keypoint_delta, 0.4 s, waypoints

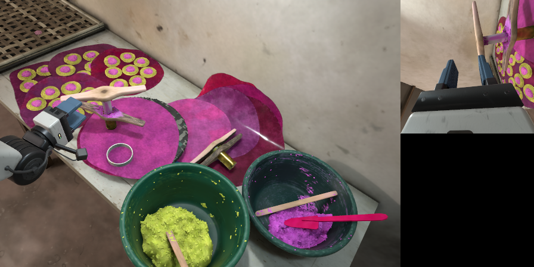R -270 625 562, 47 0 88, 0 100 0, 44. Camera 857, 8 77 63, 99 -10 0

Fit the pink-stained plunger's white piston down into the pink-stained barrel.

R500498499
